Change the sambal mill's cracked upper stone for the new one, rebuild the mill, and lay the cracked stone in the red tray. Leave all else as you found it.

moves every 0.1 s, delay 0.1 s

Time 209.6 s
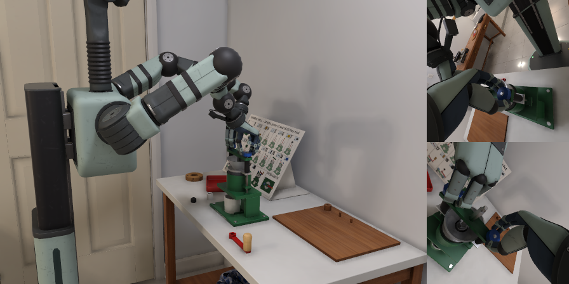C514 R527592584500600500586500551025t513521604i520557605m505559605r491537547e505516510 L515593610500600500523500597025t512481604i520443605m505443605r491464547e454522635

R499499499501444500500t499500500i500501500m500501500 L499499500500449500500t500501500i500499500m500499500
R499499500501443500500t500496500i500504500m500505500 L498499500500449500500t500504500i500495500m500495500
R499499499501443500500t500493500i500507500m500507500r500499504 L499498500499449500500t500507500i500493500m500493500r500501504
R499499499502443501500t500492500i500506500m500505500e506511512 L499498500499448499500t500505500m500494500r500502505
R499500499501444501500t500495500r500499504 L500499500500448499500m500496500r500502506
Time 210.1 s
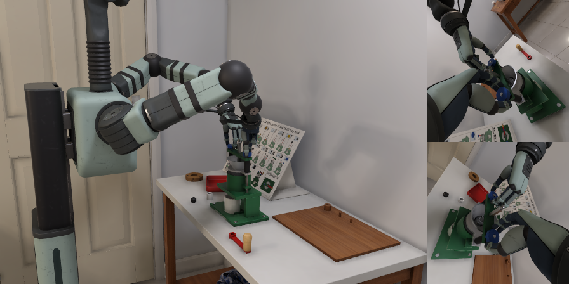C514 R527591583500600499504501600033t512517604i520563605m505564605r491536548e510523495 L515593610499600500437500578033t512484604i520438605m505438605r492465548e438524653

R500501499501444500500t500506500i500495500m501495500r501498506 L500500500500448500500t500493500i500505500m500505500r500501505e503491493
R499500499501444500500t500507500i500493500m501491500 L500499499500449500500t501493500i500505500m500505500
R499500499500444501500i500495500m500493500 L499499499500449499500i500505500
R499499498500444500500t500505500i500494500m500495500 L499498499500448499500t500496500i500505500m500505500
R498499498500450500500t500502500i500498500m500499500 L499499499500454499500t500496500i500505500e532487458
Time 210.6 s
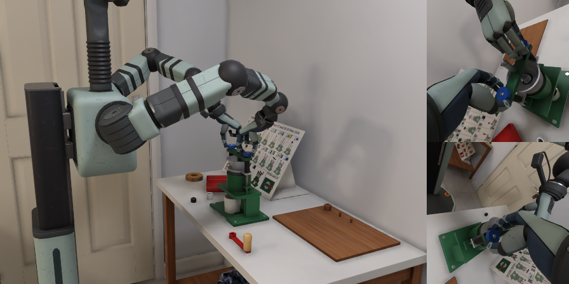C514 R528592584500600500417500555028t512519605i520560605m505559605r492534556e508524518 L515593610499600500400499495028t513481604i520440605m505440605r492466555e440518648

R498498498500461500500t500504499i499498499m500498499r500500499 L500499499500464500500t500501500i500501500m501500500
Rt500509497i499496498m500496498r500500498 L500499499500482500500t501495499i500502499m500501499e512491475
R498500499500506500500t500514496i499494498m500493497r500500497 L500499499501504500500t503488497i500504498m500503498r500500498
R498499499500529500500 L499499499501525500500t503484496i499506498m499505498
R498499500500545500500m500493498r500500498 L499500499500541501500r500500497
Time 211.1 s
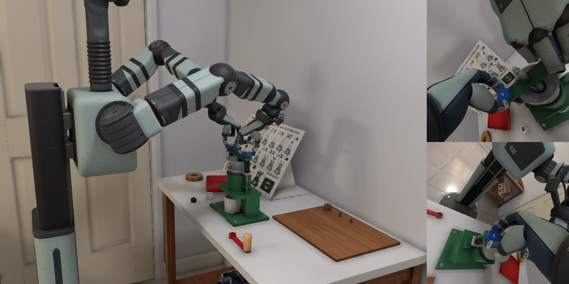C514 R528592583500600500400500509023t514521604i520556604m505557605r492534554e503526533 L515593610500600500413500451024t511480604i520444605m505443604r492466555e448512634

R498499500500553500500t501514496r500500498 L499500499500550501500t501486497i499507499m500505499
R498498500500555500500r500500498 L500500499500552500500r500500498
R499498500500556500500r500500498e512509444 L500500499500552500500r500500498
R499498500500556500500 L499500499500552500500t500486496r500500498
R500498500500556500500r500500498 L499500499500552500500
